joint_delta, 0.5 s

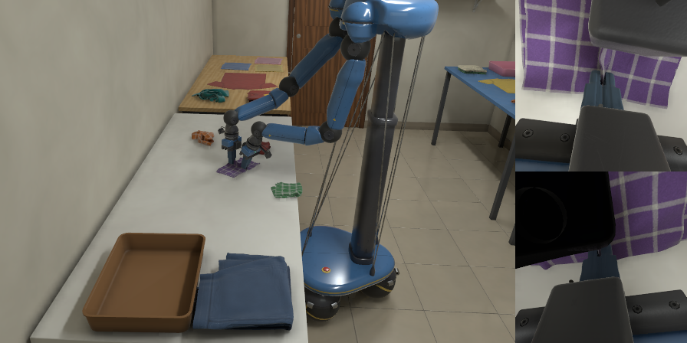R joints -25 40 34 0 -74 -118, 584 18 24, 0 0 -100, 60 80 0, 3. L joints -15 4 87 9 -70 -24, 517 69 27, 31 -23 -92, -60 -80 0, 4. Torso joints 762. Base. Camera 393 1942 950, 3 -89 -45, -100 -4 2

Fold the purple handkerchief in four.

R500468616500416500499 L500497559497444509501 B500500500
